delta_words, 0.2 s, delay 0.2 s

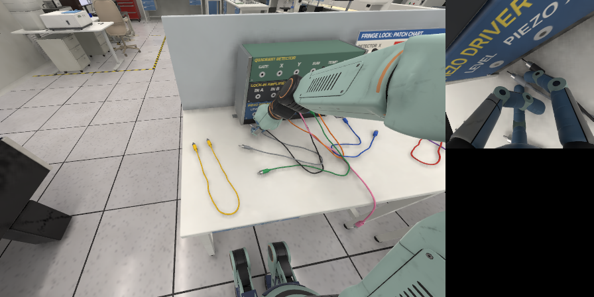R 134 398 471, -21 83 51, 54 54 -65, 24, tips 0 29 108, 15 8 148, -13 6 146. Base. Head -9 49. Camera 1276, 0 75 66, 100 0 0

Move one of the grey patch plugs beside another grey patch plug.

R down 5 away 1 tipaway 0 open 17t500500501i503508498m490518504 B500500500 E499500
